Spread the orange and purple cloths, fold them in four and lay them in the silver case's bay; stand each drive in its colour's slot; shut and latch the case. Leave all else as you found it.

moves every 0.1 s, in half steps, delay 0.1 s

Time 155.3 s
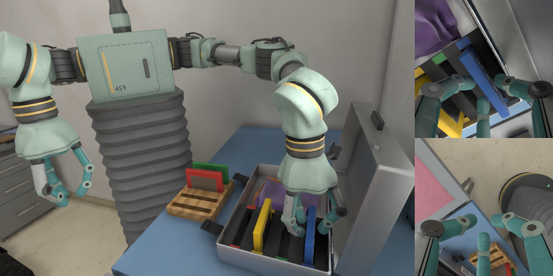C521 R425559341500600500500500600022t500481646i516510647m483509647e357492357 L537584335505600497590494457031t500524646i520488647m480488646e540514407

hold
hold
R499498502500494500500 L497486505500502500500t500501500i502499500m498499501
R499498502500486500500 L494472508500506500500
R499498502500472500500 L488452516500516500500
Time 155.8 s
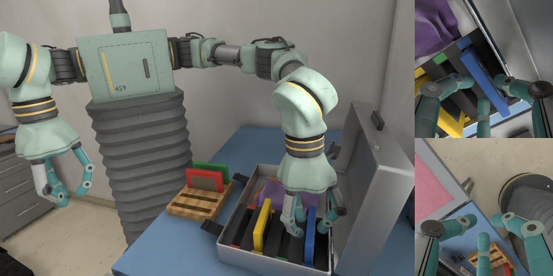C521 R425559341500600501496499600022t500481646i516510647m483509647e357492357 L536583335505600497589494456033t500525646i521487647m479487647e541513407

R498496504500460500500 L481438526502528501500m499500500
R498496504500448500500 L467432542503540499500
R498496504500440500500 L453438557504550500500
R499498502498438499500 L439454571504558500500
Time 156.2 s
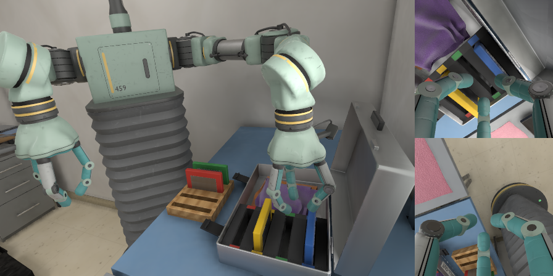C521 R425559341500600501465499594022t500481646i516510647m483509647e357490357 L531571342505600497576494436034t500525646i522487647m478487647e547505412

R499498502499436497500 L432472581505562503500
R499498502501436498500 L428486585504562502500
R499498502500436500500 L426494589504562502500
R499498502500436500500 L425500591504562502500
